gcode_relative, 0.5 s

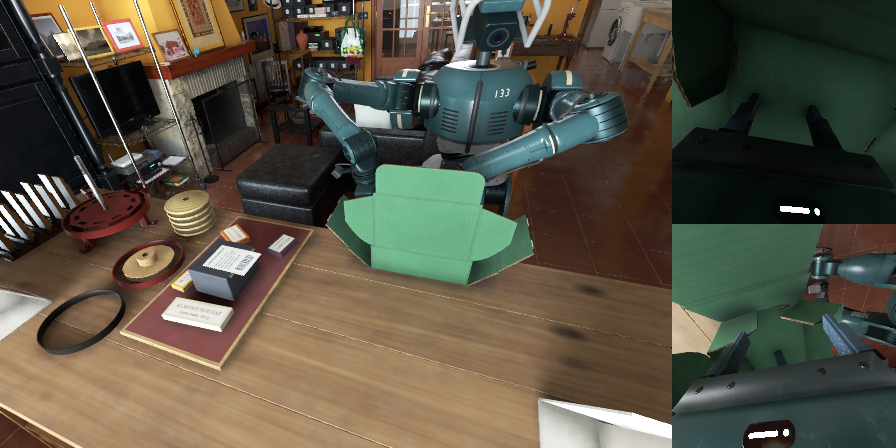R 449 -198 945, -18 17 -97, -98 -6 17, 103. L 467 -28 866, 11 0 -99, 3 -100 0, 66. Base. Camera 1153 -19 1450, -74 -32 -59, -35 93 -6

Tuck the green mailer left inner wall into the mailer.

T1 G91 G1 X13.0 Y2.7 Z-3.9 A0.1 B0.7 C-0.1 S70.1
T2 G91 G1 X0.0 Y0.0 Z0.0 A0.0 B0.0 C0.0 S66.3
